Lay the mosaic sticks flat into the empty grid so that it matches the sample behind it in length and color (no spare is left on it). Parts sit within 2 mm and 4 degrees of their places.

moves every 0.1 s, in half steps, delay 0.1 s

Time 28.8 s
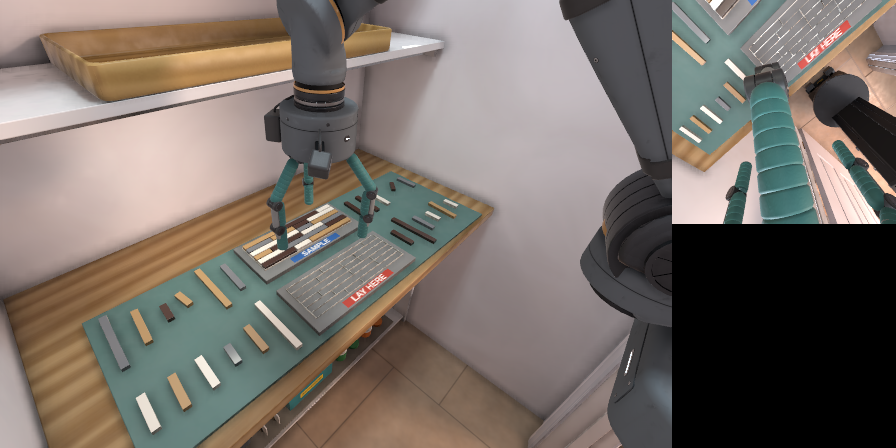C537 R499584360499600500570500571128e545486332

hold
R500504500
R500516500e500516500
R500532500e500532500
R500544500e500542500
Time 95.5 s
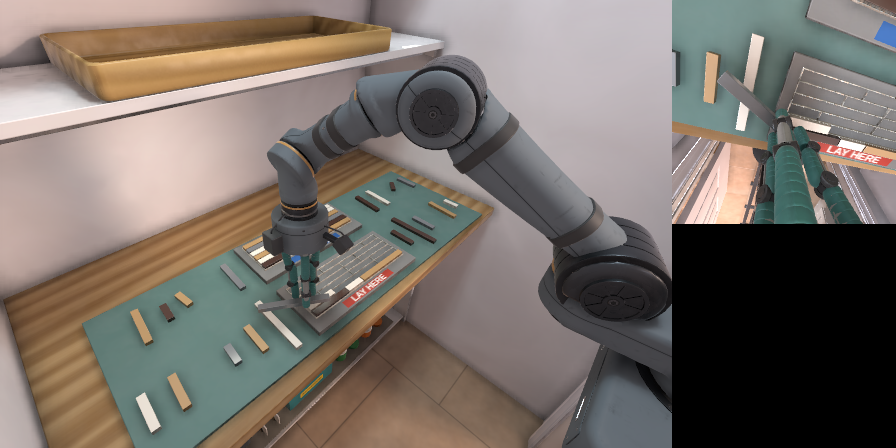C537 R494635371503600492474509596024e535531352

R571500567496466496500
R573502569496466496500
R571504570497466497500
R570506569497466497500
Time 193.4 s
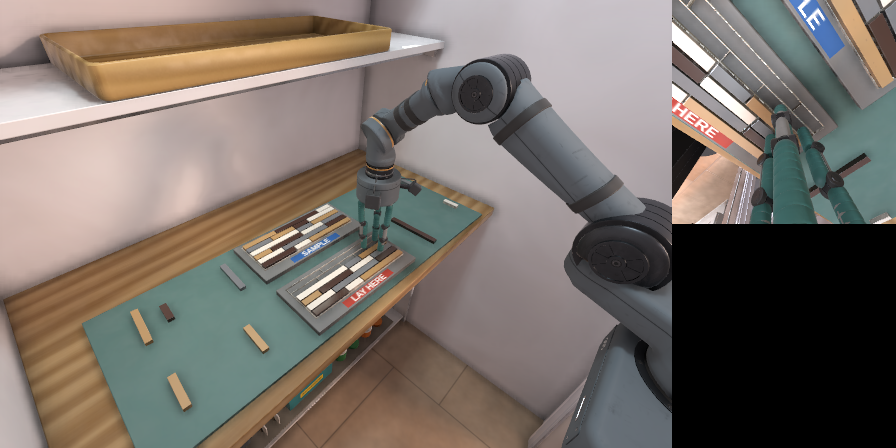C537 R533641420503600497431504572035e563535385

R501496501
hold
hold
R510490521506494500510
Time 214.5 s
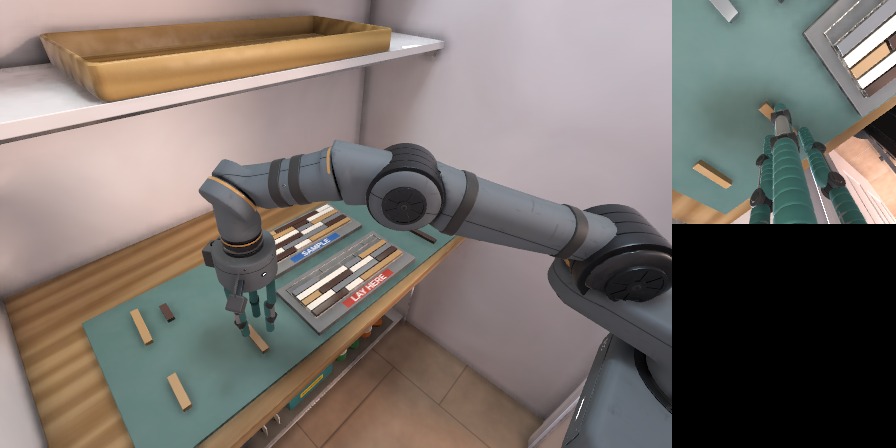C537 R469639354500600500572500570038e526556344

hold
hold
R499518499
R499536499
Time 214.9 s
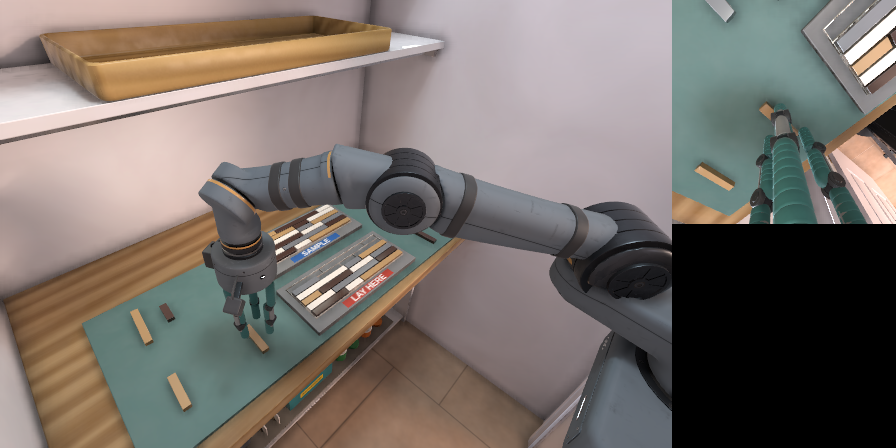C537 R469639354500600500573500569038e526557345

R500532500
R500518500501498501481
R499508499
hold
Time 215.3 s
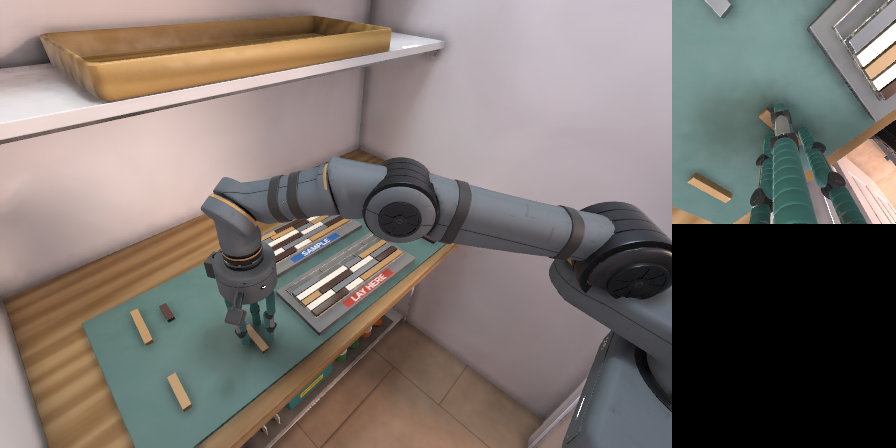C537 R469645354500600500572500569036e526560345

R499500499
hold
hold
R500490500500500500494
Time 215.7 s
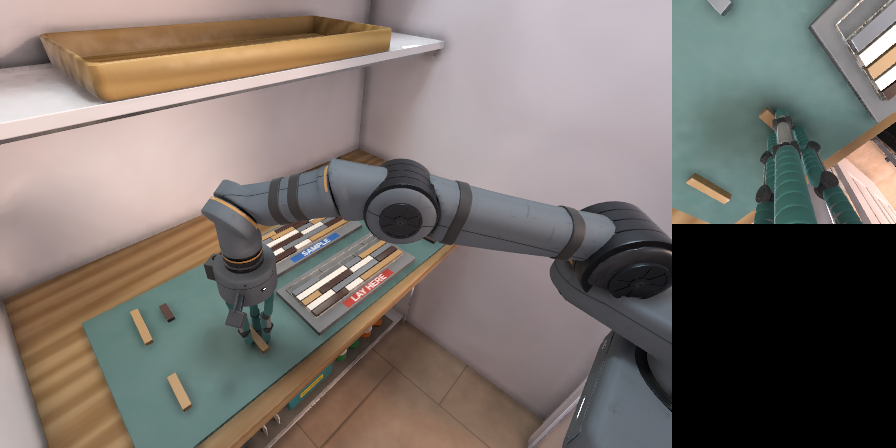C537 R469646354499600500572500569024e526561344

R500478503
R506460508500492500500
R513450515499484499500
R522460526497474500500
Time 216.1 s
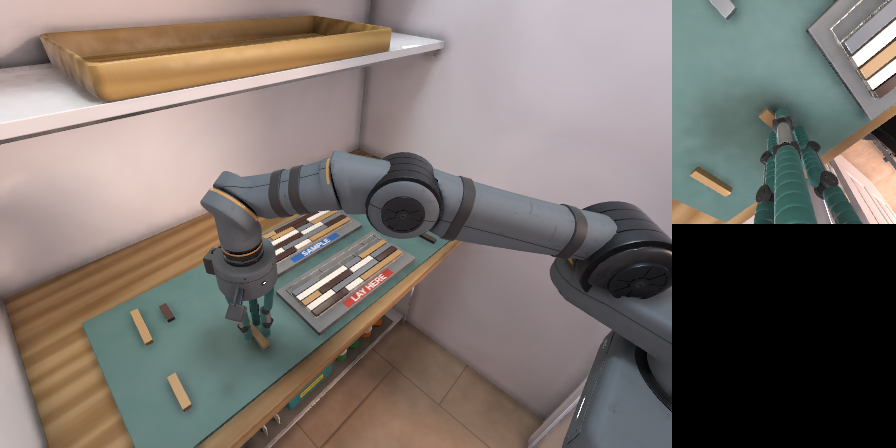C537 R469641354499600500570501571024e527557345

R526478536496466502500
R528488537494464500500
R526492536496464499500
R526496536497462500500
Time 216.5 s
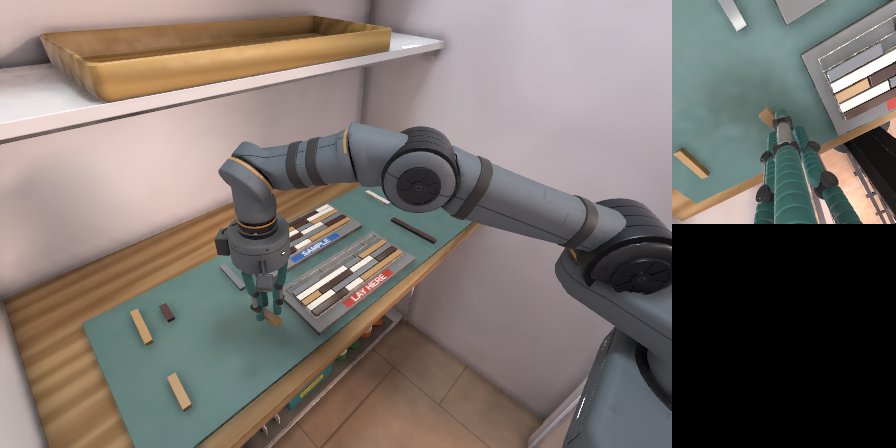C537 R474634361499600497552503586024e532551350

R528498537497462500500
R529498539494464500500
R529500536494464500500
R529500536496464499500e516504526
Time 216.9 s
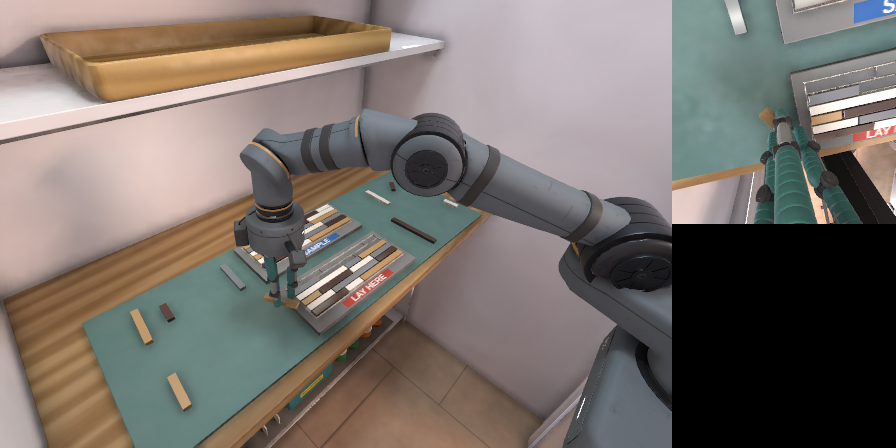C537 R481634370500600494525505597024e536549357

R529500536499464499500
R529500539497462500500
R528500537496462499500
R528500537497464497500
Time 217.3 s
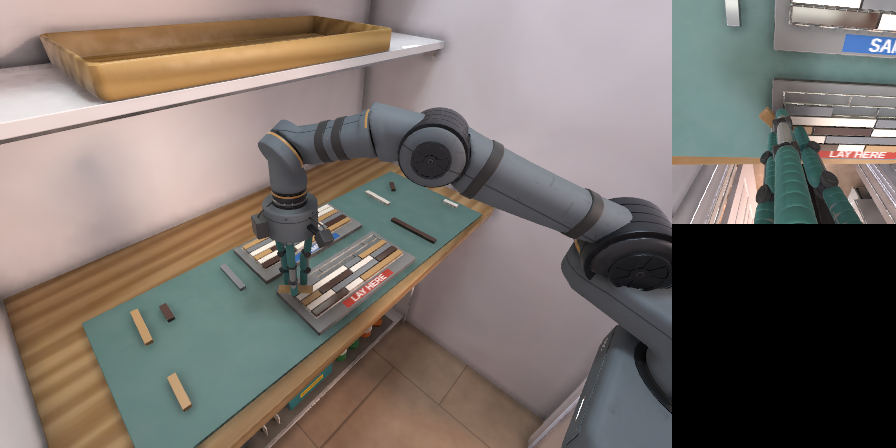C537 R487634378502600492497508600024e539549362

R526502536497464497500
R528502535497462497500
R529502539497462497500
R529502539497462497500
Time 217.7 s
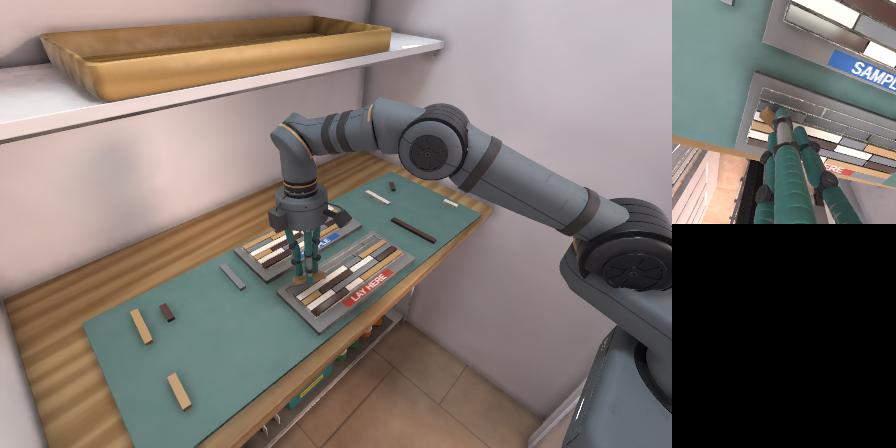C537 R493634386506599491469511594024e540549367

R528504537497462497500
R528508537497464497500
R526510536497466497500
R522514529500472497500
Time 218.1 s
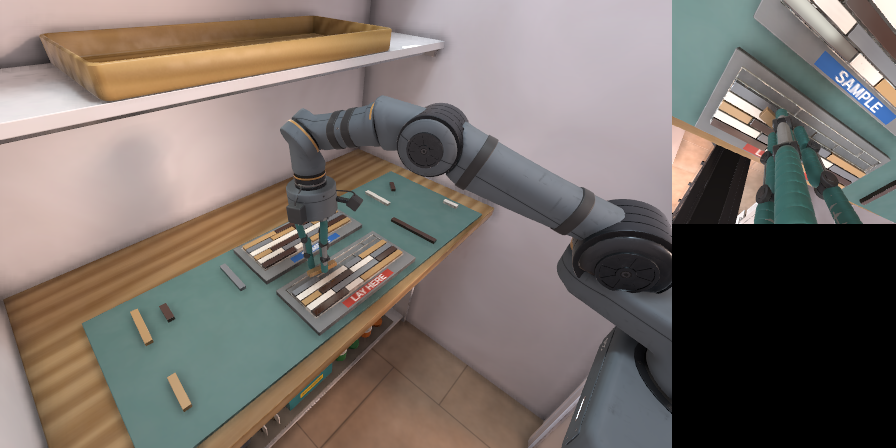C537 R500635394510599490444514581024e541551372

R515516519501480499500
R507512510
R503504503500498500500
hold
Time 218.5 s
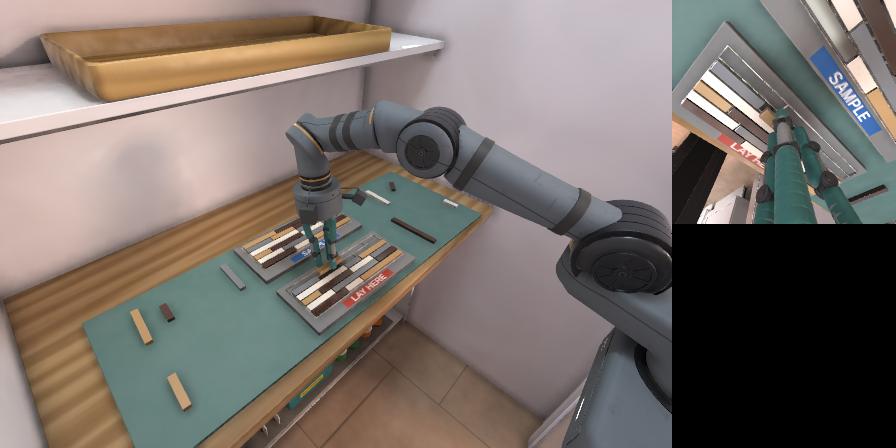C537 R503638399513599492432515572024e541553374

hold
R501508499
R504514498
R504516496
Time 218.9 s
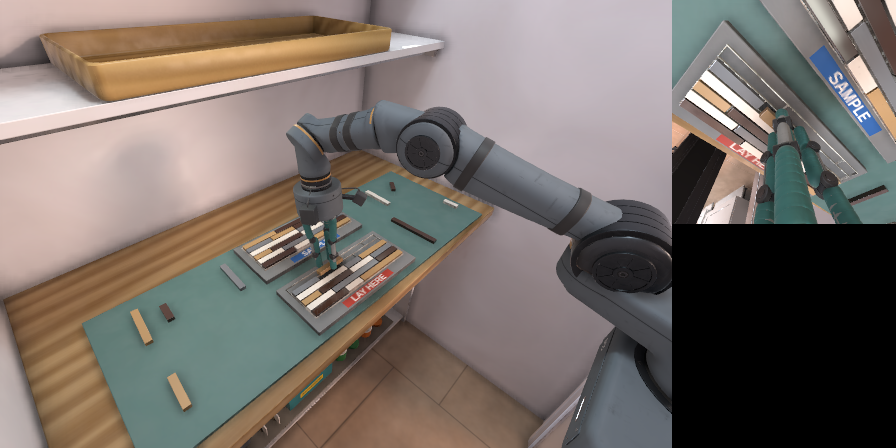C537 R503639399513599492432515572024e542553374

R503512494
R498508493499498501500
R494502495
R494502497497500503500
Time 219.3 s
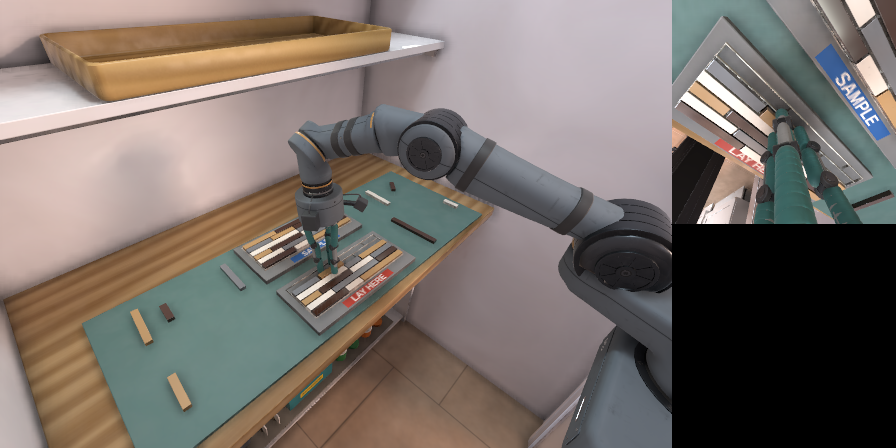C537 R504641398512599492431515571024e542553374

R496504502495500506500
R494502503
R493502504500500503500
R499502501507500507500
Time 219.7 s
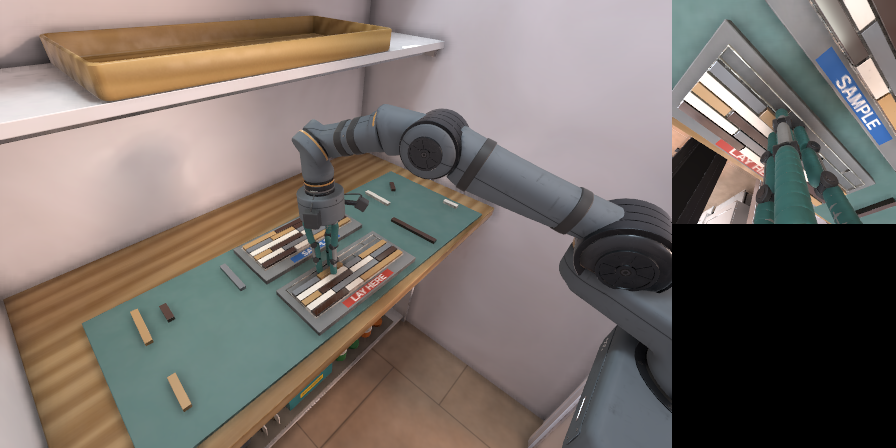C537 R503642398510599489431515571024e543554375

R500502500512500511500e537472490
R500500500507500510500
hold
R500502500
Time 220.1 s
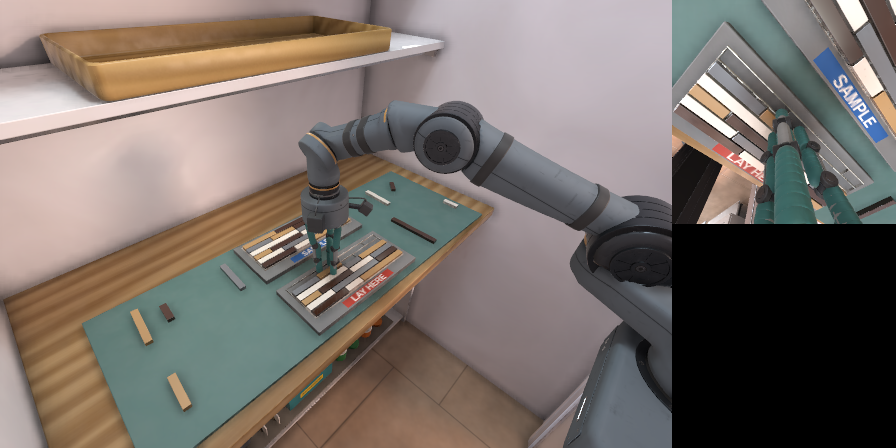C537 R503642398504600495431507572024e548550374

hold
hold
R499502501500500500511
hold
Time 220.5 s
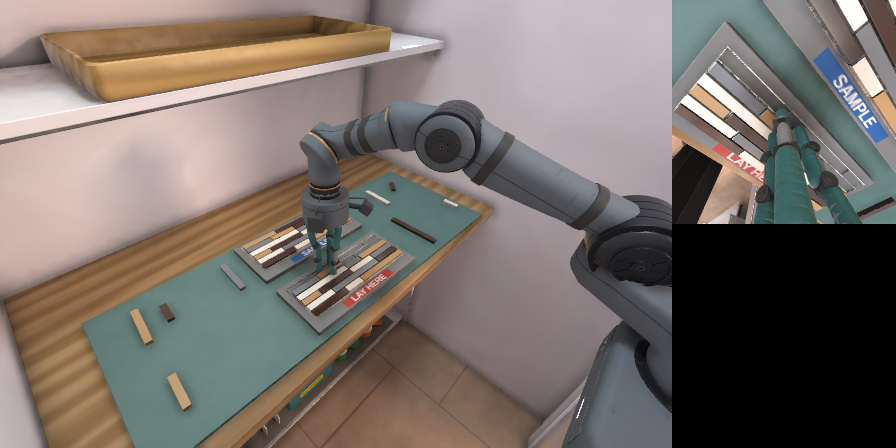C537 R503642398504600494431507572024e548550374

R500502500
hold
R501500499
R500492500
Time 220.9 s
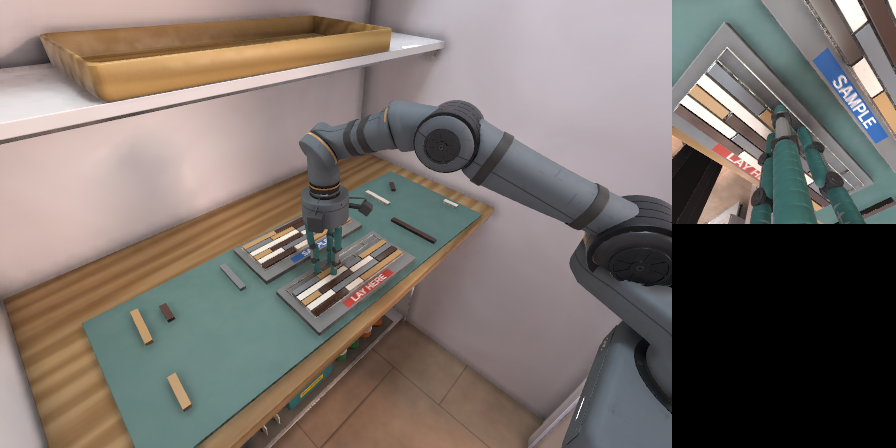C537 R503642398504600494431507572034e548550374

R500484500
R500486500
hold
hold
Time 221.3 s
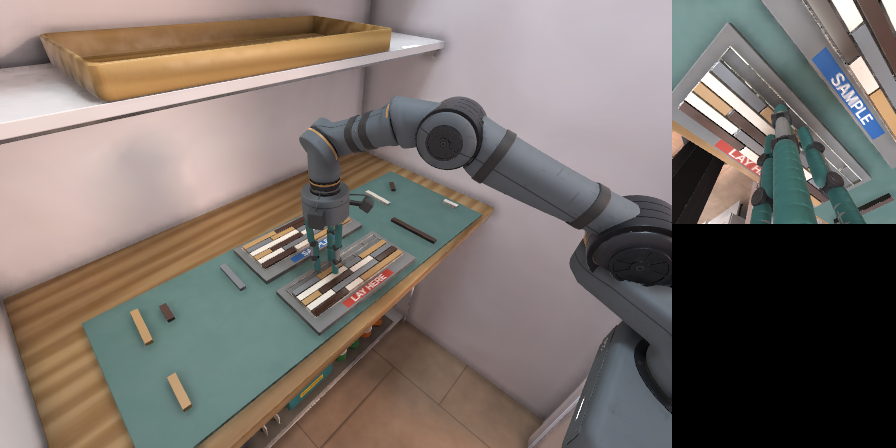C537 R503640398504600494431507572035e548548374

hold
R480488492500506506506
R457478481500512511500
R433480469499518518500
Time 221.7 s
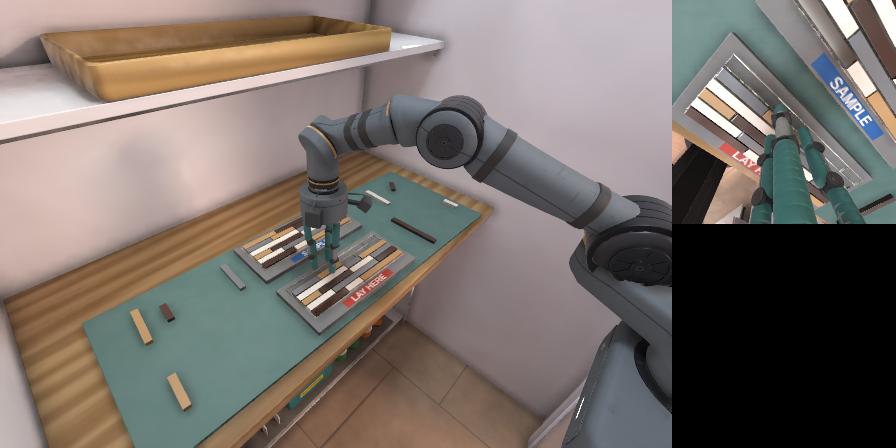C537 R500638397501600494433505574037e548548373

R415488461499524524500
R408494460501526525500e489512476
R407498459501528525500e489518473
R405498460504528525500
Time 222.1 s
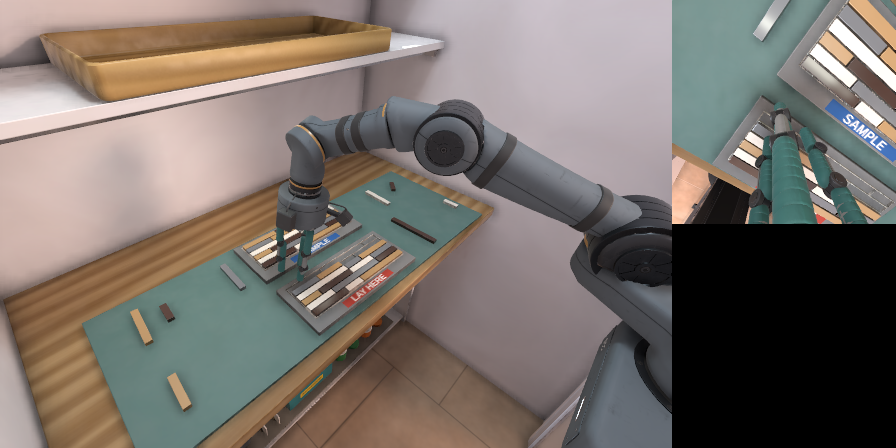C537 R482635389484599496447495585041e546548369

R405498460505528527500
R407500459505526527500
R407500462505526527500
R405500460508528527500
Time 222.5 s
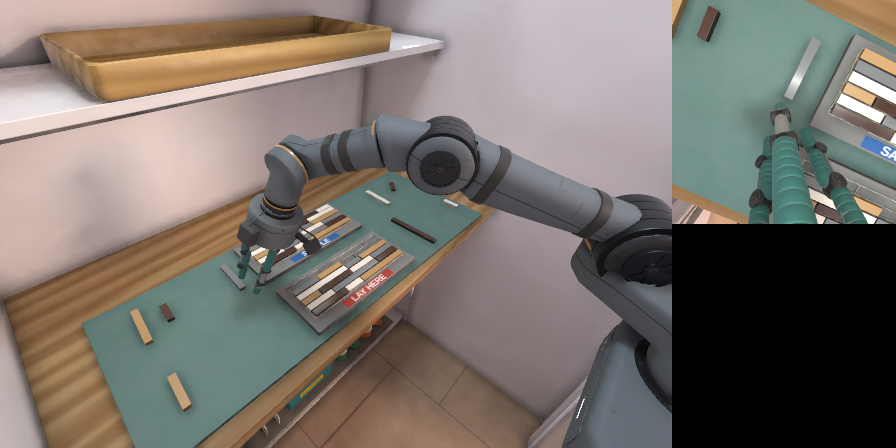C537 R461635380466594504468484593041e542552361

R405500460509528525500
R408502460511526527500e467540447
R407502462512526525500e463554443
R407504462512528525500
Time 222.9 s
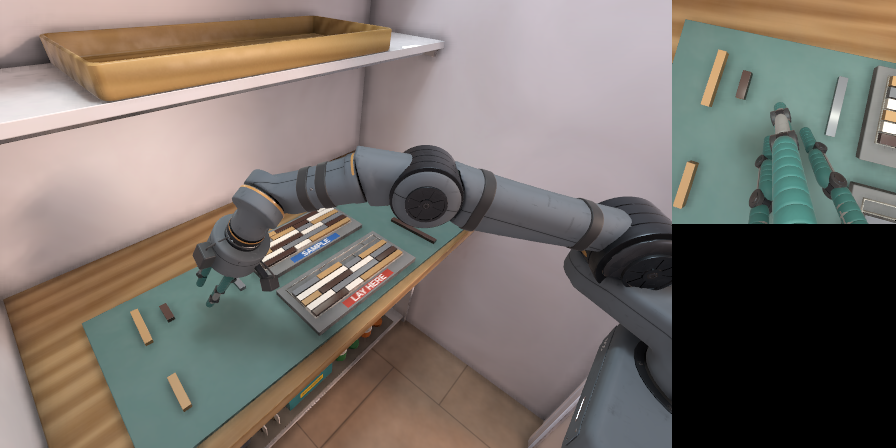C537 R441635371451586518491475596041e535558350

R410506464513528524500
R430512469512522519500
R453514480509514514500
R477508495
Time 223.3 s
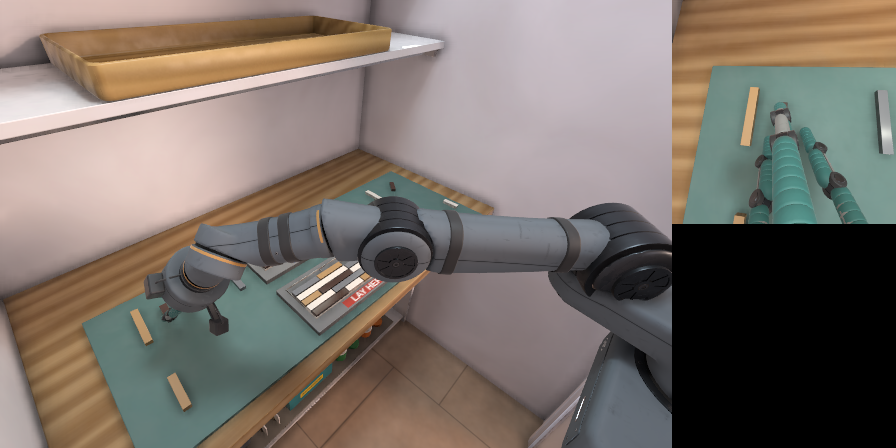C537 R424637363444576533512468594041e524570337

hold
hold
R500502500501500501500
hold
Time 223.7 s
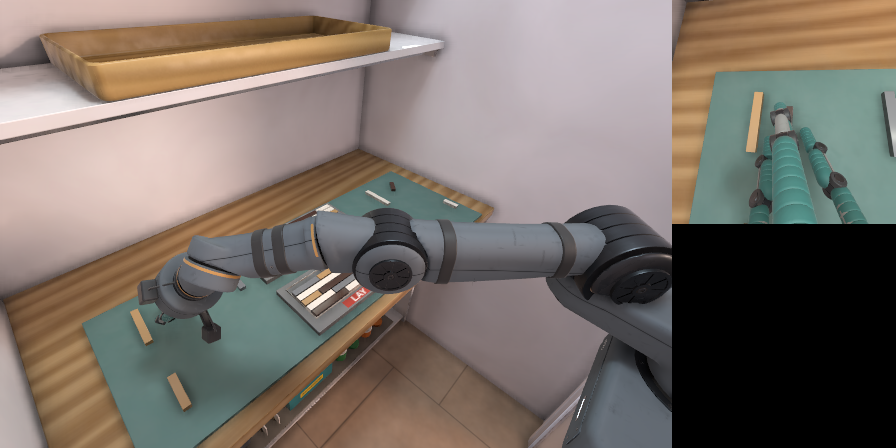C537 R422638363443575535514467593041e522574334

hold
hold
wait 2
R500500503
hold
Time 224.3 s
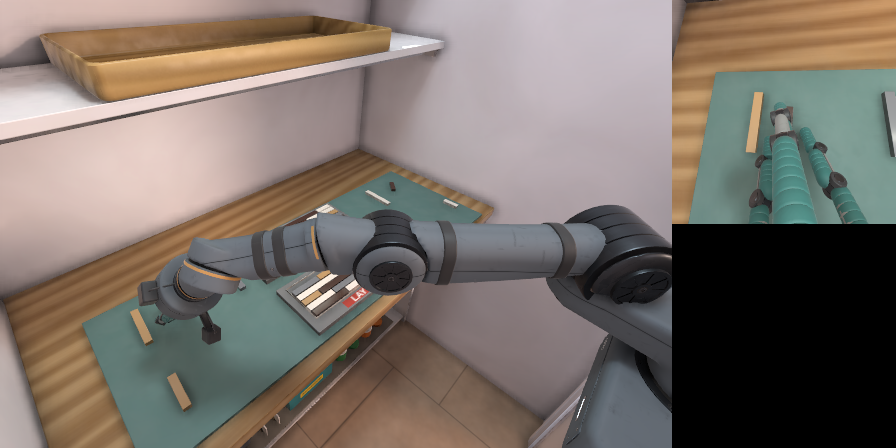C537 R422638363443574535514467593041e522574334

hold
hold
R489508506500502500500
R479516513
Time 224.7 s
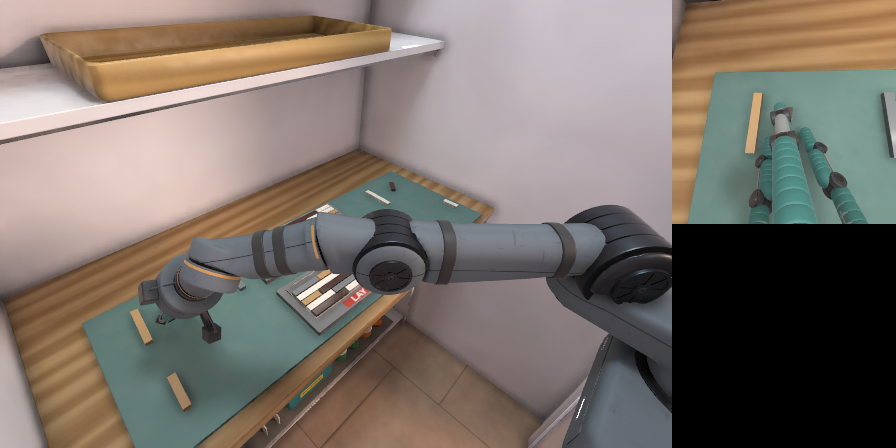C537 R422638363443574535514467593041e522574334

R475520515500502500500
R478518515
R486516509
R494516503
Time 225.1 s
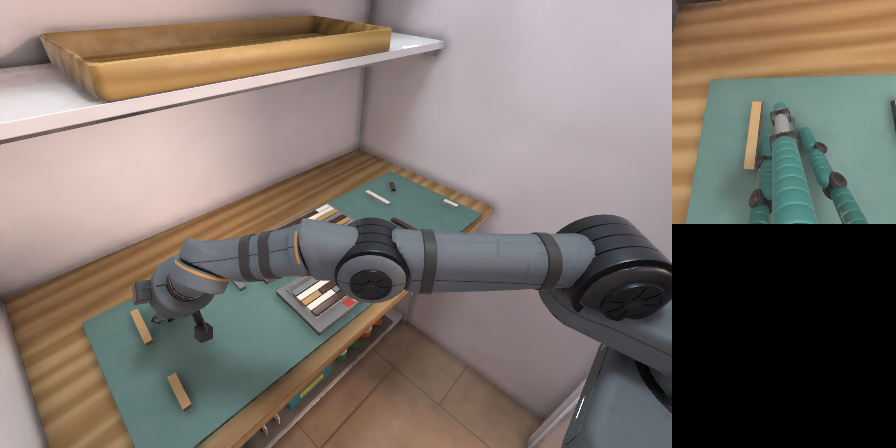C537 R418642367444575536516467593041e517577333

R499512501
R500508500500502500489
R504508498
R507510496500500500473
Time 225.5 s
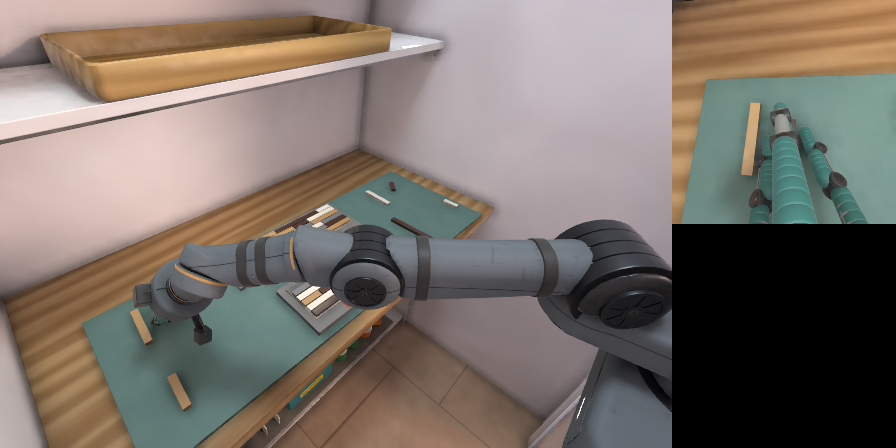C537 R417644367444574536516467593040e516579332

R505510494
R501508496
hold
hold
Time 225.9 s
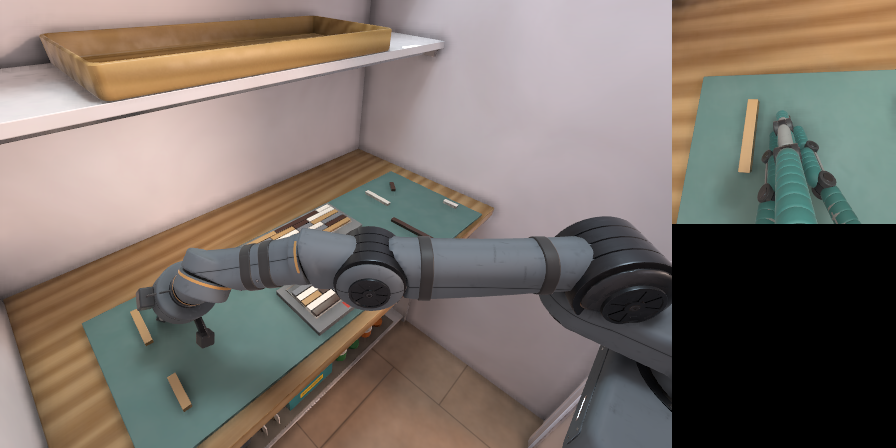C537 R418645367444574537517466593019e517580333

R514500497
R532498495500500500494
R552496497
R564498497
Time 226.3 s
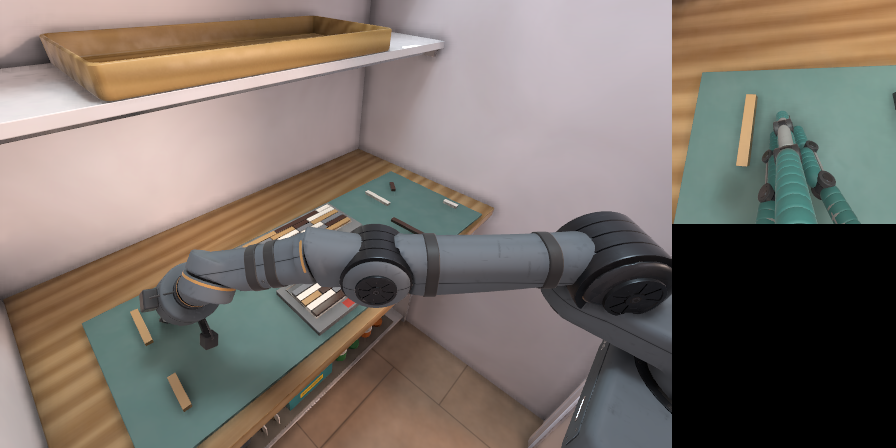C537 R421645366444574537517466593019e520579334

R568498495
R569500494
R569500494
R569500494e567496505
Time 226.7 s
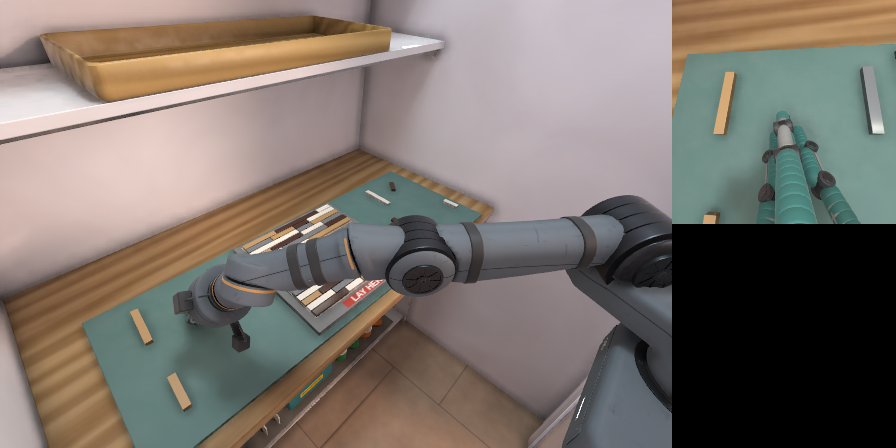C537 R436645365443574537517466593019e535578338

R569500494
R566500494
R566498494
R565500495
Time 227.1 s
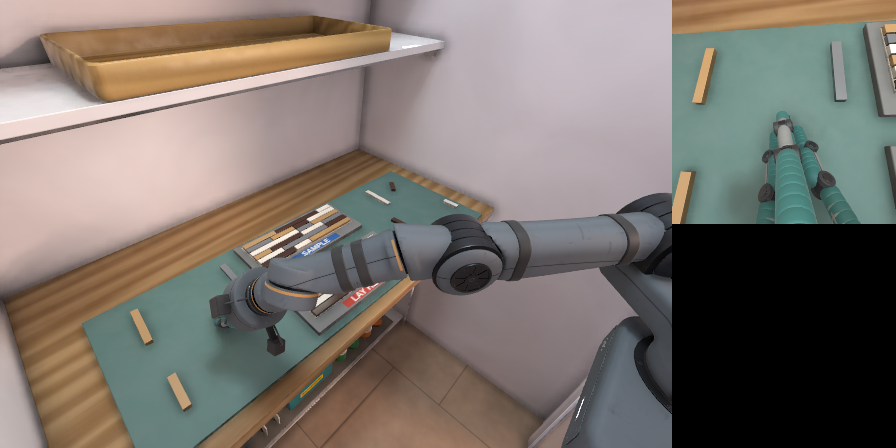C537 R451645363443574537517466593019e550577338

R555502497
R541504497499500499517
hold
R503498503
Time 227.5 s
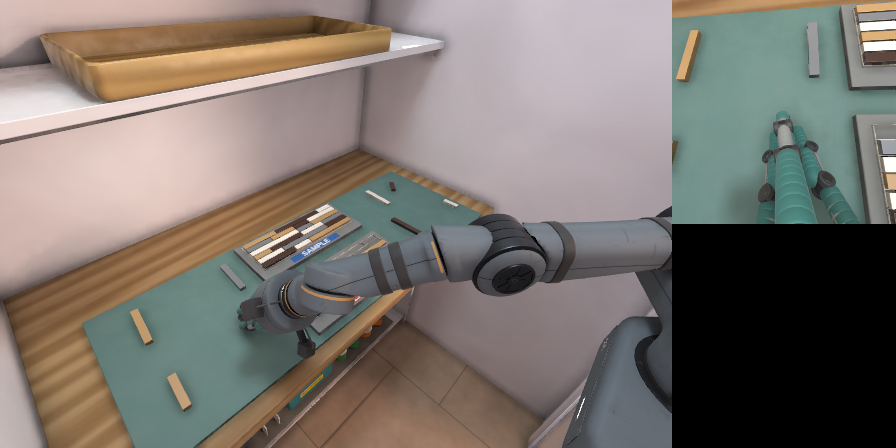C537 R463645362443574537516467593020e561576337

R497498503
R499498504
R500490503
R500478503
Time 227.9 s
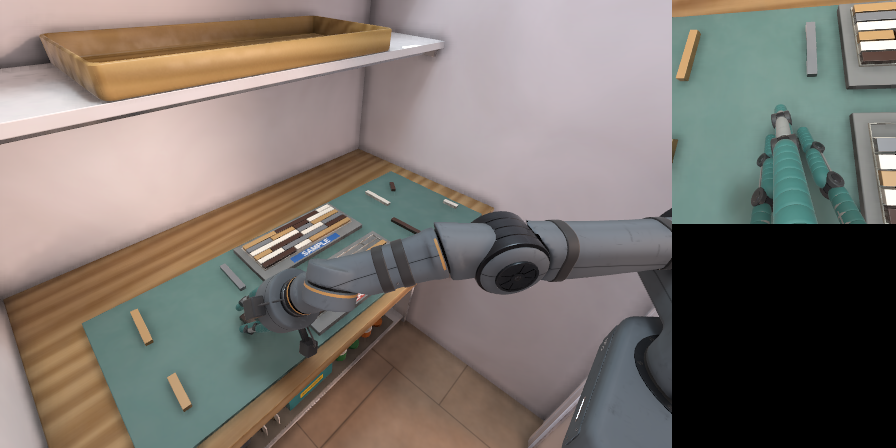C537 R463644362444574536516467593036e561575337

R500472500497504494500
R499474501494510489500
R499482504490518482503
R502490504487522479500
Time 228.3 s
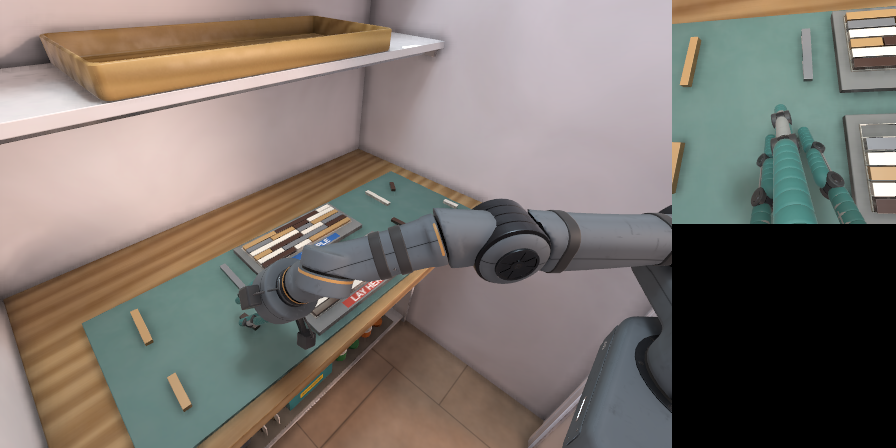C537 R463639363448577537518468593036e559569337

R501496501484522479500
R501498501481524479500
R500500503481524479500
R500502503480524481500
